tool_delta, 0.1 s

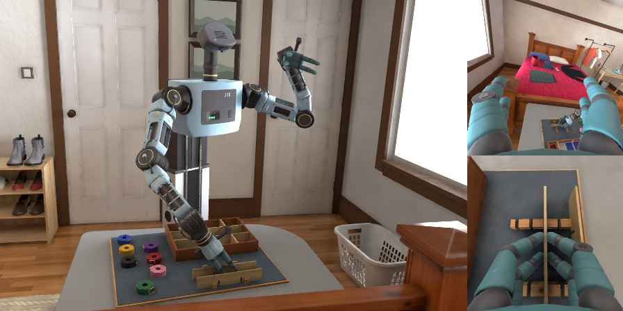R 4 700 1249, 55 82 18, 32 0 -95, 0, tips 19 -7 131, 19 8 131, -19 8 131, -19 -8 131. L 261 28 1647, 12 13 -98, -97 -21 -15, 112, tips 19 66 131, 19 -66 131, -19 -66 131, -19 66 131. Base. Camera 739, 1 24 97, 100 -4 0

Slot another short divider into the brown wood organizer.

R500500500t500519489i500470479m500471481r500529481 L500500500500500500500 B500500500
